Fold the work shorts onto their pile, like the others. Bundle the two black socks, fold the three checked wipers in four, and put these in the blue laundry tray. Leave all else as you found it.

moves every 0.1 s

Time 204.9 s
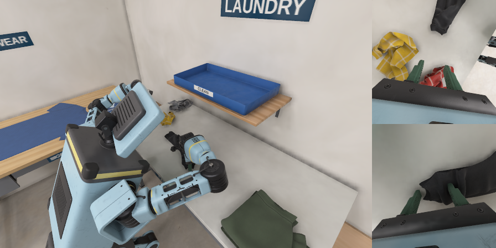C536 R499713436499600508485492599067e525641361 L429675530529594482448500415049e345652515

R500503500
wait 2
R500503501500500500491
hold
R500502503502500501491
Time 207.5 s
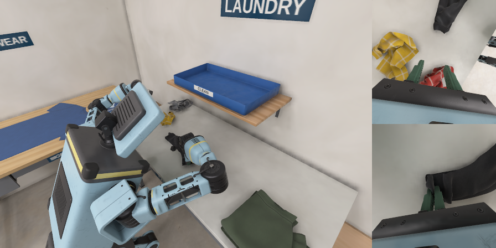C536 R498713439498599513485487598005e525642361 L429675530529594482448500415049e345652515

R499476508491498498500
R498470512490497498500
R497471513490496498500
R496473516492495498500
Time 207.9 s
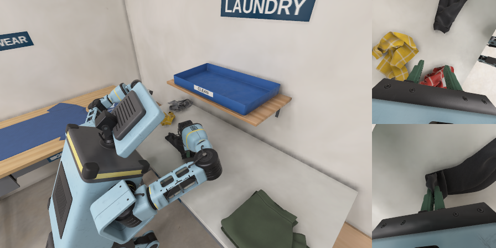C536 R498702443500600500481500598005e520636371 L429675530529594482448500415049e345652516

R494476519494494498500
R493478522494493498500
R493479524494493498500
R491481527495493498500
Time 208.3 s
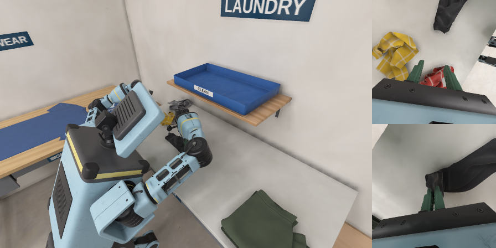C536 R495691454503599490470511595005e512632383 L429675530529594482448500415049e345652515

R491483526496493498500
R494490516
R498497506499499499500
Re497496501
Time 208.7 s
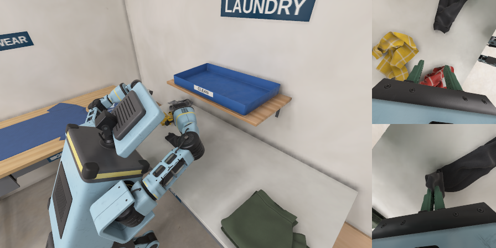C536 R493687460505599487466514593005e504631392 L429675530529594482448500415049e345652515

hold
hold
hold
hold
B500501500
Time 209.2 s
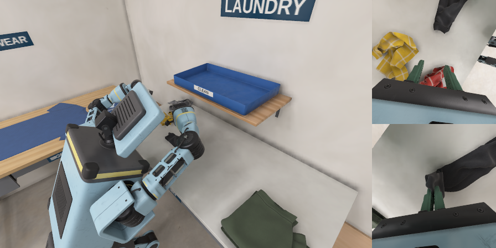C536 R493687460505599487466514593005e504630392 L429675530529594482448500415049e345651515

B501506500
B503514500
B504521500
R499500502499499500500 B505526500
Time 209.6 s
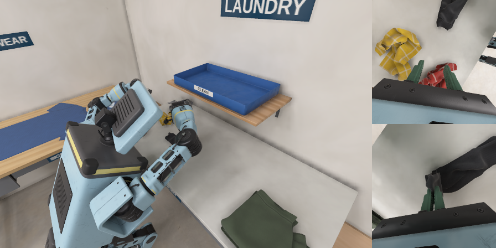C536 R490687466505599487466514593005e502630397 L425675536529594482448500415049e343651520

B505530500
R500500500 B505532500
B505532500
B505529500
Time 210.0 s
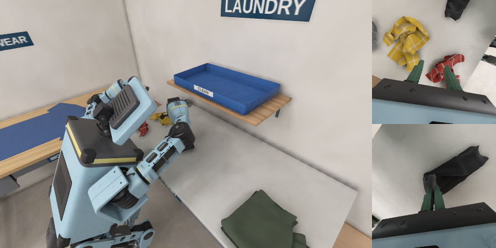C536 R483687479505599486465514593005e495630409 L418675549529594482448500415049e336651532

B505525500
B504520500
B503514500
hold
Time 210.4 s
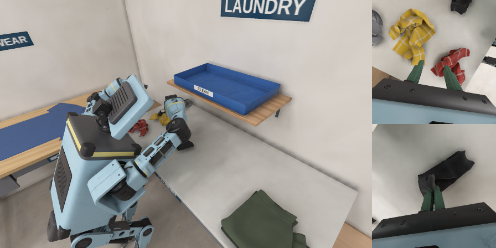C536 R479687486505599486465515593005e490630417 L415675556529594482448500415049e332651541

hold
hold
hold
hold
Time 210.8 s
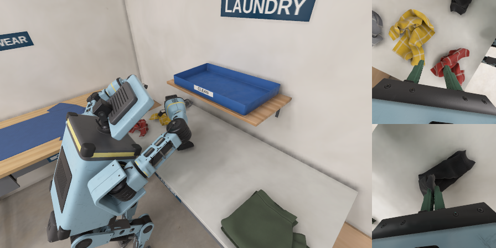C536 R480687486505599487465514593005e490630417 L415675555529594482448500415049e332651541

hold
hold
hold
R498511506500494500500
R496521512500488499500
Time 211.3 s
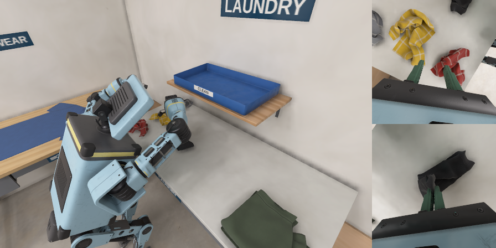C536 R479689487505599487462514591005e490631418 L415675555529594482448500415049e332651541

R495526514500486499500
R495525513501486499500
R494524512501489500500
R493523513500491500500
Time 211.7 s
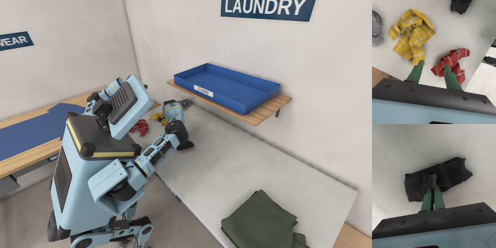C536 R477700492508599488445514582005e487638424 L415675555529594482448500415049e332651541

R492524514500493500500
R492523513500494501500
R495513507
hold
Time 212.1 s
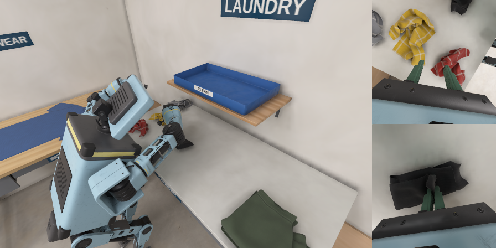C536 R474709497508599489439514578005e482644428 L415675555529594482448500415049e332651541

R500500500
hold
R500501500500499500515
R498500502502499501500
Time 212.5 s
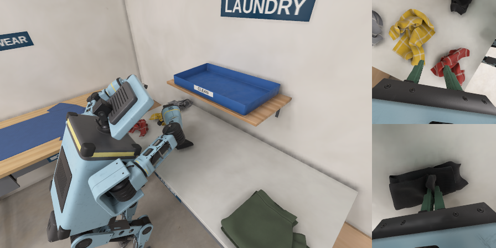C536 R474709497508599489438514577008e482644428 L415675555529594482448500415049e332651541

R495500505504500503512
R492501509505500504500
R489502514504500503500
R487502516504500503500
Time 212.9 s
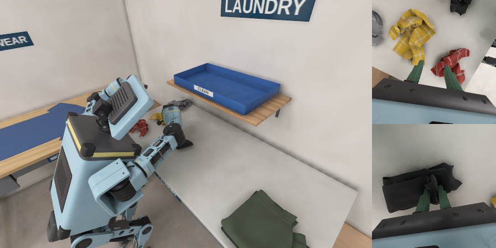C536 R471709501504600495438506578020e482645429 L415675555529594482448500415049e332651541

R486502516504500503509
R492495510503500503500
R499484502502500502507
R505477496
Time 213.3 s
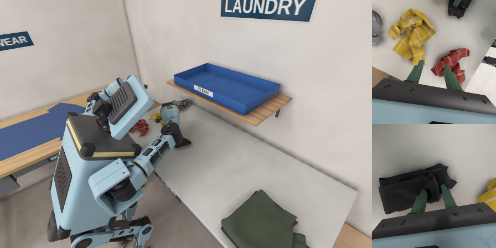C536 R468707506500600500438500578036e480645430 L415675555529594482448500415049e332651541

R507476493500501500505
R510479490500503500500
R514484487500504500504
R518488482500505500500e518487483
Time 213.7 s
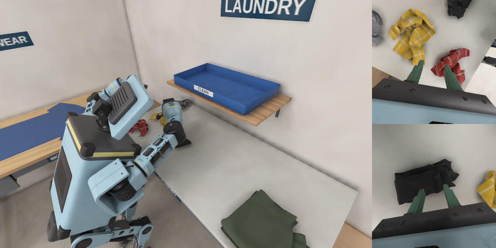C536 R471698502500600500440500580045e485639426 L415675555529594482448500415049e332651541

R521491478500505500505
R525491474500505500500
R528493470500505500504
R532495466500505500500
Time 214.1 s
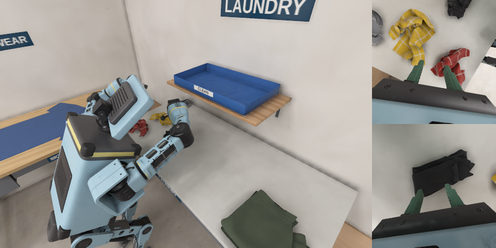C536 R482694490501600501447500585054e495635414 L415675555529594482448500415049e332651541

R534497463499505500500
R526498472499504501500
R511499488
hold
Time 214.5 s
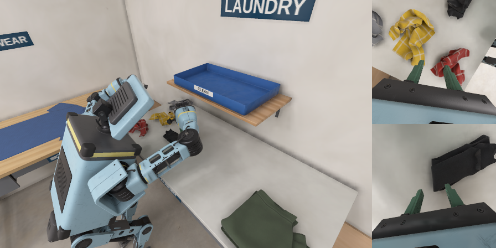C536 R492693478500600501452499588054e503635402 L415675555529594482448500415049e332651541

hold
R499501500500499500497
R497502500501494501500
R494503501502489502500
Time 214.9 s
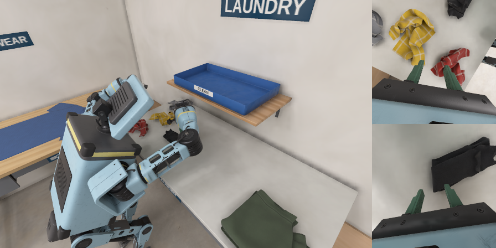C536 R492693478499600501448499586051e503635402 L415675555529594482448500415049e332651541

R493506502502486502500
R493510502503485502496
R494513501503485502500e503507498
R496515501503486502497e503509499
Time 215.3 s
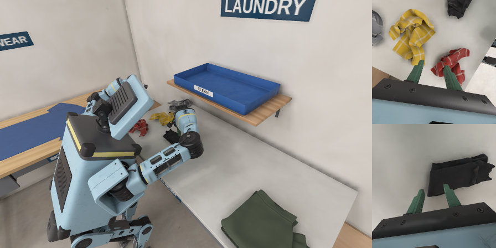C536 R489697479496600504431494572047e505638401 L415675555529594482448500415049e332652541

R497517501502486503500e503511499
R497519501502486503500
R499526501502490502500
R500530500501494501500
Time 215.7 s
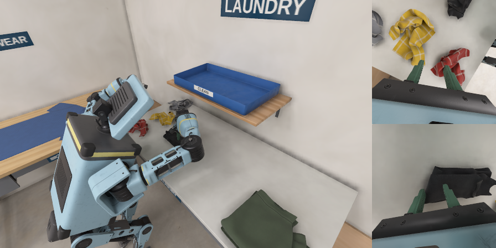C536 R487704480491599506419489558044e506644401 L415675555529594482448500415049e332651541

R500520500501497500500
R500506500501499500497
hold
hold
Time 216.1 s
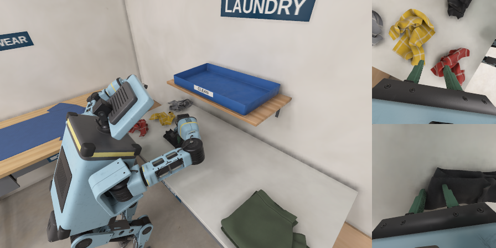C536 R487711479490599507417488555041e506647401 L415675555529594482448500415049e332651541

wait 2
R500501500
R499502500500500500503
R499504501
R500504501
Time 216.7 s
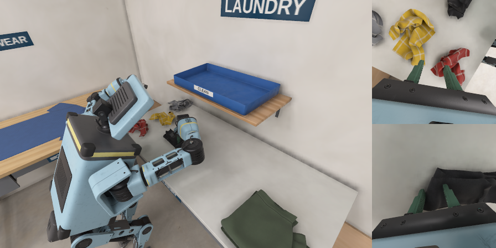C536 R487712480490599507417488555044e506648401 L415675555529594482448500415049e332651541

R500503500500500500497
R500503500
R500504500
hold
hold
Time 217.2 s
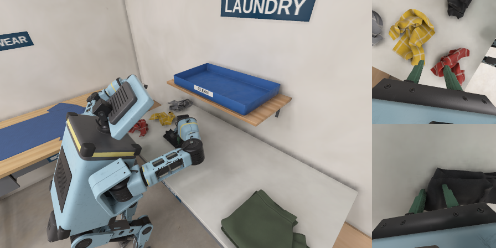C536 R487713480490599507417488555042e506648401 L415675555529594482448500415049e332651541

hold
R500503500499500500503
hold
hold
R500503500500500500497
